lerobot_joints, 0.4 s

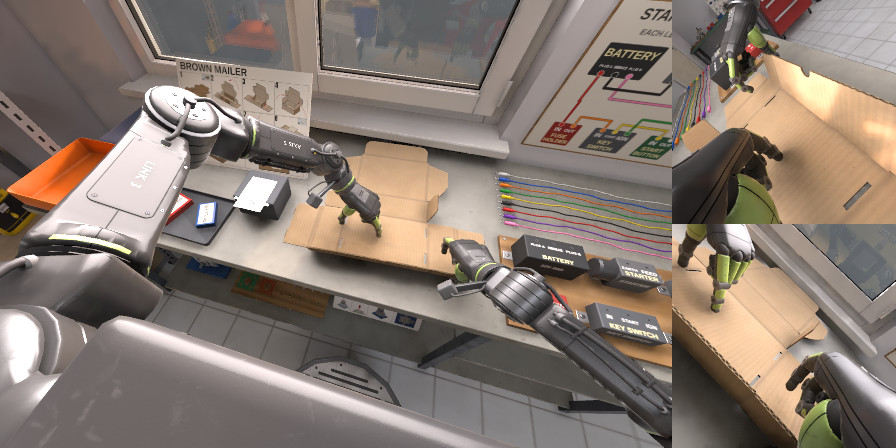R joints 23 51 -52 122 14 -57 49, 434 -163 27, 18 5 -98, 94 30 18, 41, tips 15 8 117, 15 85 118, 6 44 75, -10 40 67, -22 39 60. L joints 89 22 -128 71 -27 40 91, 497 64 15, 1 -2 -100, 13 99 -2, 66, tips 16 11 122, 16 -97 126, 6 -44 74, -10 -40 66, -22 -39 60. Torso joints 395. Base. Head 16 54. Camera 89 20 594, 56 16 -81, 28 -96 0
{"right_j1.pos": 22.9, "right_j2.pos": 50.9, "right_j3.pos": -52.2, "right_j4.pos": 122.4, "right_j5.pos": 14.3, "right_j6.pos": -57.0, "right_j7.pos": 48.9, "right_grip.pos": 43, "right_thumb_x.pos": 14.9, "right_thumb_y.pos": 8.1, "right_thumb_z.pos": 117.2, "right_index_x.pos": 15.2, "right_index_y.pos": 85.2, "right_index_z.pos": 118.0, "right_middle_x.pos": 6.2, "right_middle_y.pos": 43.5, "right_middle_z.pos": 74.8, "right_ring_x.pos": -9.7, "right_ring_y.pos": 40.1, "right_ring_z.pos": 66.6, "right_little_x.pos": -21.6, "right_little_y.pos": 39.2, "right_little_z.pos": 60.0, "left_j1.pos": 88.9, "left_j2.pos": 22.2, "left_j3.pos": -127.7, "left_j4.pos": 70.6, "left_j5.pos": -26.6, "left_j6.pos": 39.7, "left_j7.pos": 91.0, "left_grip.pos": 69, "left_thumb_x.pos": 15.6, "left_thumb_y.pos": 10.9, "left_thumb_z.pos": 121.7, "left_index_x.pos": 15.5, "left_index_y.pos": -97.0, "left_index_z.pos": 125.6, "left_middle_x.pos": 6.1, "left_middle_y.pos": -44.0, "left_middle_z.pos": 73.8, "left_ring_x.pos": -9.9, "left_ring_y.pos": -40.2, "left_ring_z.pos": 66.4, "left_little_x.pos": -21.6, "left_little_y.pos": -39.3, "left_little_z.pos": 59.9, "t1.pos": 394.9, "forward.pos": 0.0, "left.pos": 0.0, "turn_left.pos": 0.0, "pan.pos": 16.0, "tilt.pos": 54.3}

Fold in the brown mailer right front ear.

{"right_j1.pos": 31.5, "right_j2.pos": 47.3, "right_j3.pos": -53.1, "right_j4.pos": 115.6, "right_j5.pos": 24.0, "right_j6.pos": -55.6, "right_j7.pos": 40.3, "right_grip.pos": 43, "right_thumb_x.pos": 14.9, "right_thumb_y.pos": 8.7, "right_thumb_z.pos": 117.2, "right_index_x.pos": 14.8, "right_index_y.pos": 85.5, "right_index_z.pos": 118.2, "right_middle_x.pos": 6.2, "right_middle_y.pos": 43.5, "right_middle_z.pos": 74.8, "right_ring_x.pos": -9.8, "right_ring_y.pos": 40.9, "right_ring_z.pos": 66.1, "right_little_x.pos": -21.5, "right_little_y.pos": 39.2, "right_little_z.pos": 60.1, "left_j1.pos": 87.7, "left_j2.pos": 21.1, "left_j3.pos": -128.2, "left_j4.pos": 69.5, "left_j5.pos": -27.1, "left_j6.pos": 39.8, "left_j7.pos": 90.7, "left_grip.pos": 53, "left_thumb_x.pos": 11.6, "left_thumb_y.pos": 7.3, "left_thumb_z.pos": 122.1, "left_index_x.pos": 18.6, "left_index_y.pos": -93.7, "left_index_z.pos": 126.6, "left_middle_x.pos": 6.1, "left_middle_y.pos": -44.0, "left_middle_z.pos": 73.9, "left_ring_x.pos": -10.0, "left_ring_y.pos": -40.0, "left_ring_z.pos": 66.9, "left_little_x.pos": -21.2, "left_little_y.pos": -39.6, "left_little_z.pos": 59.7, "t1.pos": 394.5, "forward.pos": 0.0, "left.pos": 0.0, "turn_left.pos": 0.0, "pan.pos": 16.0, "tilt.pos": 54.3}
